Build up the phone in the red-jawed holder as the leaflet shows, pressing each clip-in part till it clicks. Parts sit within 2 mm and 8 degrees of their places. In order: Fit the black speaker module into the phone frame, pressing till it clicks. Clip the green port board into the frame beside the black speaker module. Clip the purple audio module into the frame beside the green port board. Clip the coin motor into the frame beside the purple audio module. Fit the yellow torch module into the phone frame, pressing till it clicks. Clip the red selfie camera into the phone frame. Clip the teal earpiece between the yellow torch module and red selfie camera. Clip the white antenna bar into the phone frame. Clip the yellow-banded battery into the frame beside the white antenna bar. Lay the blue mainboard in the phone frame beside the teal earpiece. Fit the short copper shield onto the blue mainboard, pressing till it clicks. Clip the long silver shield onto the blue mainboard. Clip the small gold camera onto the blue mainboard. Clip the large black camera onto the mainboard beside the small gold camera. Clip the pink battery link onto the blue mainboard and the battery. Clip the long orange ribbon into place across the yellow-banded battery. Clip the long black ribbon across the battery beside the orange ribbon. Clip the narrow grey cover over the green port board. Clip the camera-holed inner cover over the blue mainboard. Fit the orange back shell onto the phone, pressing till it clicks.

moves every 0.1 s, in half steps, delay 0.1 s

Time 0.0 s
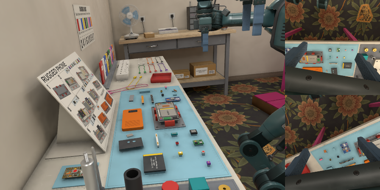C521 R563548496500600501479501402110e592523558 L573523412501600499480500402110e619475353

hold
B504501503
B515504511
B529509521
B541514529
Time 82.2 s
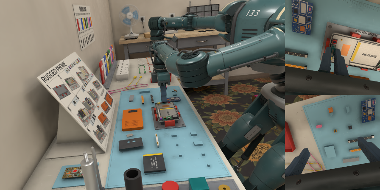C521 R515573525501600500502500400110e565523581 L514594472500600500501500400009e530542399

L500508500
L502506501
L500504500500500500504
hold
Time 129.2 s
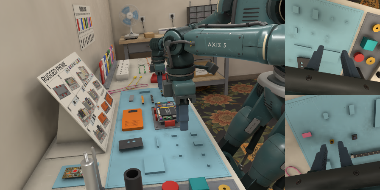C521 R515596522501600500503500400025e567537575 L519575383500600500501500400040e571518329

hold
hold
R500512500 L500500500
R500524500
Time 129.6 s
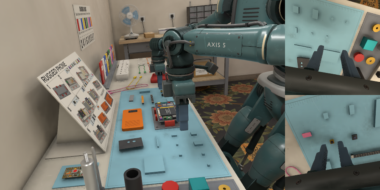C521 R515597522500600500503500400025e567537575 L519575383500600500501500400040e571518329

R500524500
R500514500
R500506500
hold
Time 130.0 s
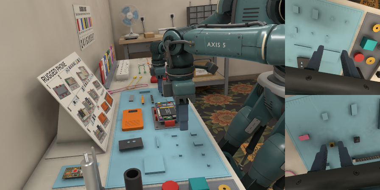C521 R515601522501600500503500400025e568538575 L519575383500600500501500400040e571518329

hold
R500500500501500498484
hold
hold
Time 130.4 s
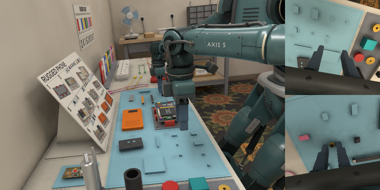C521 R515601522501600500503500400010e567538574 L519575383500600500501500400040e571518329

hold
R500500500500500500497
hold
hold
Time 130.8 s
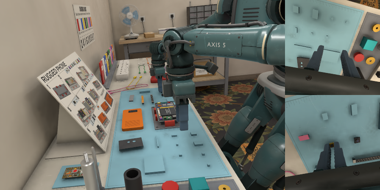C521 R515601522501600500503500400009e567538574 L519575383500600500501500400040e571518329

R500492500
R501480498
R499458489
R499442472
R497456438
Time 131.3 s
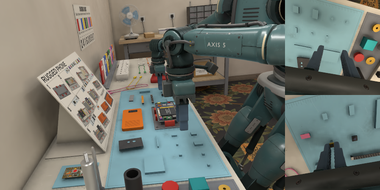C521 R515594520501600500503500400009e565537574 L519575383500600500501500400040e571518329

R495482408
R495496393500502500500e443540431
R494498391
R493500393
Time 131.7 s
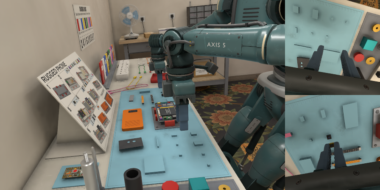C521 R514590503501600500503500400009e556542565 L519575383500600500501500400040e571518329

R493500393
R493500393
R494502397
R496510423e478516434
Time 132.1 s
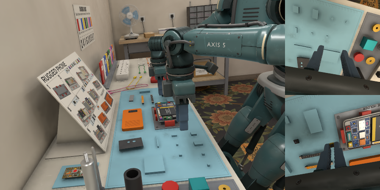C521 R512590477501600500502500400009e542547542 L519575383500600500501500400040e571518329

R498518455 Le501492498
R500514481
hold
hold
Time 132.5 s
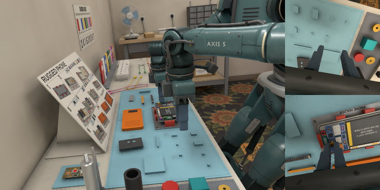C521 R512593468501600500502500400009e542549536 L519575383500600500501500400040e571517329

hold
R500504500
R500510500
R500510500
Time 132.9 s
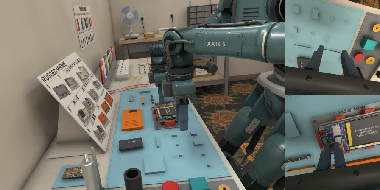C521 R512594468501600500503500400009e542549536 L519575383500600500501500400040e571517329

R500508500
hold
R500504500500500500505
hold
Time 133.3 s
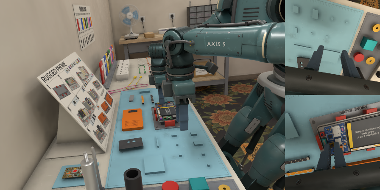C521 R512595468501600500503500400014e542550536 L519575383500600500501500400040e571517329

hold
hold
R502492501
R502486501500500500486
hold
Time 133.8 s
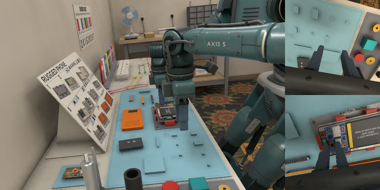C521 R512594468501600500503500400012e542549536 L519575383500600500501500400040e571517329

R500496500
hold
R500500500
R503502499
R504504499
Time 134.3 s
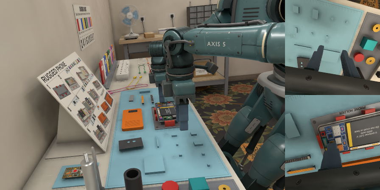C521 R512593468501600500503500400000e542549536 L519575383500600500501500400040e571517329

R504504501
R499504502
R497504501
R498504499
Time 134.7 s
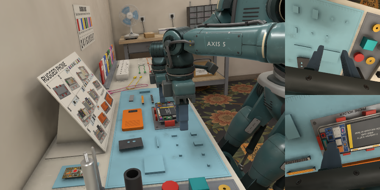C521 R512594468501600500503500400000e542549536 L519575383500600500501500400040e571517329

R498504499
R500504500
R500504500
hold
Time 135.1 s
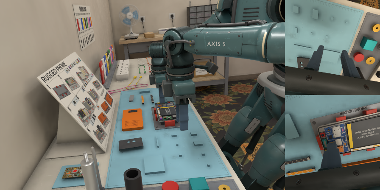C521 R512594468501600500503500400000e542549536 L519575383500600500501500400040e571517329

hold
R500492500 L500500500
R501482509
R505478544
R509482581500502500527
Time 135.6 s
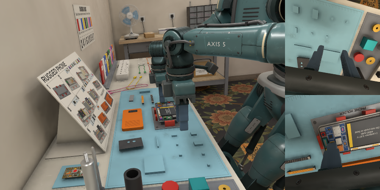C521 R512593469501600500503500400000e542549537 L519575383500600500501500400040e571517329

R514490606e544488590
R514498618500500500500e557484597
R515504621e563476597
R514508616e564472586
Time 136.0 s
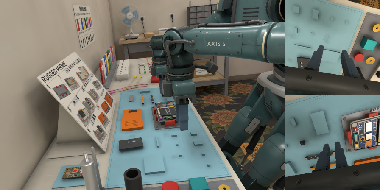C521 R515590490501600500502500400017e550546555 L519575383500600500501500400040e571517329

R509524581
R505538542
R502528513
R499510504
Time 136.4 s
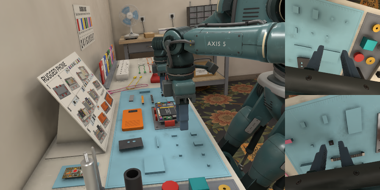C521 R517596508501600500502500400027e562542569 L519575383500600500501500400040e571517329

hold
hold
R501512498
R501524498
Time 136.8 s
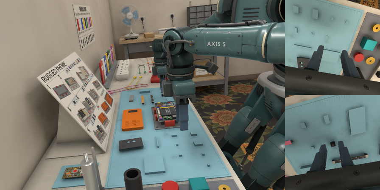C521 R517596509501600500502500400027e562542569 L519575383500600500501500400040e571517329

R500524500
R500514500
R500506500
hold
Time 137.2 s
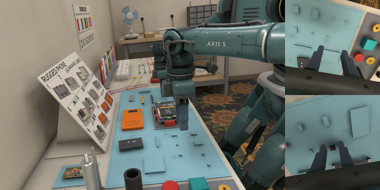C521 R517601508501600500502500400027e562544568 L519575383500600500501500400040e571517329

hold
R500500500502500501483
hold
hold
hold
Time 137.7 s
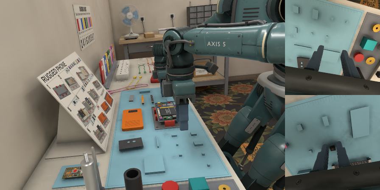C521 R517601508501600501502501400015e562544568 L519575383500600500501500400040e571517329

hold
hold
R500492500
R500480500
R501460492
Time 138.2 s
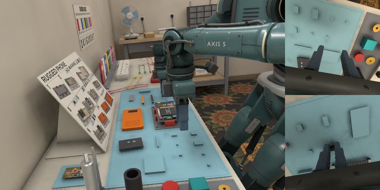C521 R517600508501600501502501400012e562543568 L519575383500600500501500400040e571517329

R502446475
R502458444
R504480413
R505494396
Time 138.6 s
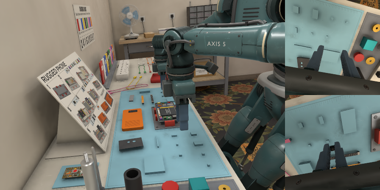C521 R517591500501600501502501400012e554544561 L519575383500600500501500400040e571517329

R503498394498500499500
R503500394e450506422
R504500400e454500424
R503510427
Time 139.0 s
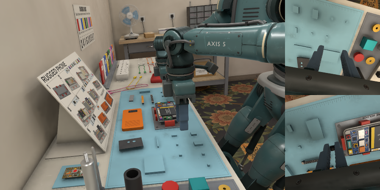C521 R518590477501600500502500400012e543546544 L519575383500600500501500400040e571517329

R501518458
R499512483
hold
R500502500
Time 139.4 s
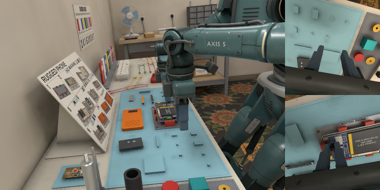C521 R518593468501600500502500400012e542548539 L519575383500600500501500400040e571517329

hold
R500502500500498500500
R502504501
R502508501
R500510500
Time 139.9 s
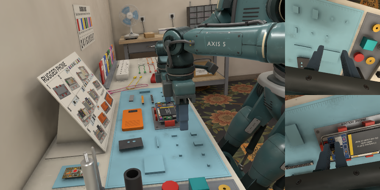C521 R518593469501600500503500400012e542548539 L519575383500600500501500400040e571517329

R500508500
R500504500
R500504500500500500504
hold
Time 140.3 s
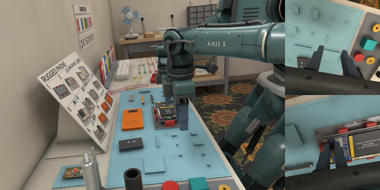C521 R518595469501600500503500400012e542548539 L519575383500600500501500400040e571517329

hold
hold
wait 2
R500492500
R502486501500500500484
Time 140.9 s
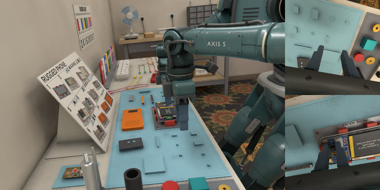C521 R518595469501600500503500400016e542548539 L519575383500600500501500400040e571517329

hold
R500496500
hold
hold
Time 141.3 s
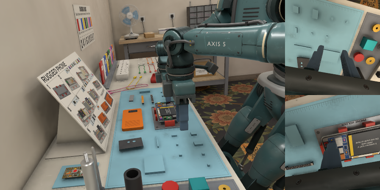C521 R519593469501600500503500400000e542548539 L519575383500600500501500400040e571517329

R498504499
R496506499
R496504499500502500500
R498502499
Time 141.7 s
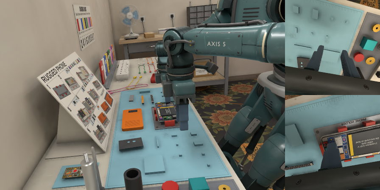C521 R518594468501600500503500400000e542548539 L519575383500600500501500400040e571517329

R497502501
R499504502
R499504502
R500504500
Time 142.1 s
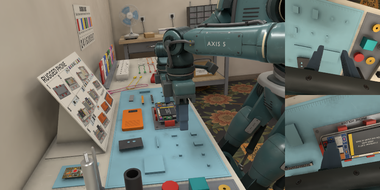C521 R518594469501600500502500400000e542548539 L519575383500600500501500400040e571517329

R500504500
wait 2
R500496500
R500486506500502500500
R502478532499520497500
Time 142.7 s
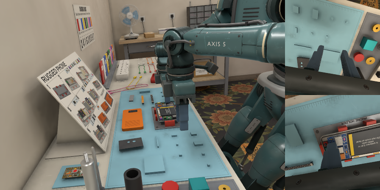C521 R518594469501600500502500400000e542548539 L519575383500600500501500400040e571517329

R505478563500542494525
R509486587499558491500
R510496602497566491500
R510500609495568490500
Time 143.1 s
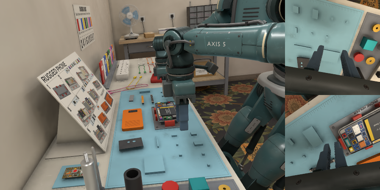C521 R519590487506600497462500407020e550546554 L519575383500600500501500400040e571517329

R509502608495568490500
R509502606494568492500
R509500606492570491500
R507500606492570493500
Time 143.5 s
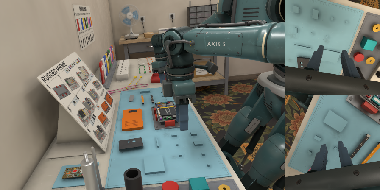C521 R521590507509599490425500434025e562543568 L519575383500600500501500400040e571517329

R505502607491568495500
R505504607491568495500
R505508599491564497500
R501522566492546497500
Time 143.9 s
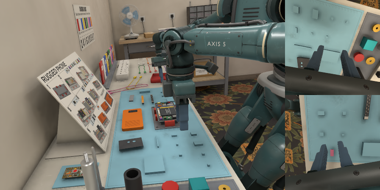C521 R522591530505598479402501480025e580532583 L519575383500600500501500400040e571517329

R500534532496524499500
R499526508500510500500
hold
hold
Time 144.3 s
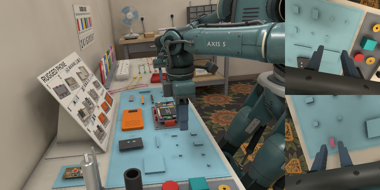C521 R523596537501597476400501498025e586527586 L519575383500600500501500400040e571517329

hold
R501514496
R502524494498500499500
R500522494
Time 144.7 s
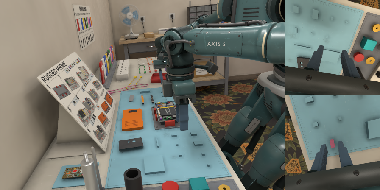C521 R523599536501597476400501498025e586528586 L519575383500600500501500400040e571517329

R499514496
R501508498
hold
hold
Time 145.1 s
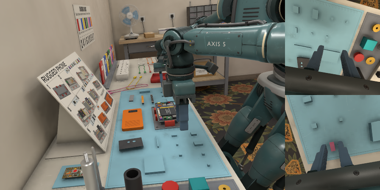C521 R523601536502597475400501498025e586530585 L519575383500600500501500400040e571517329

R500498500500500500483
hold
hold
hold
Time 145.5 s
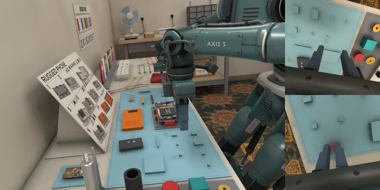C521 R523600535502597475400501498010e586530585 L519575383500600500501500400040e571517329

hold
hold
R500490500
R501478498
R499458479
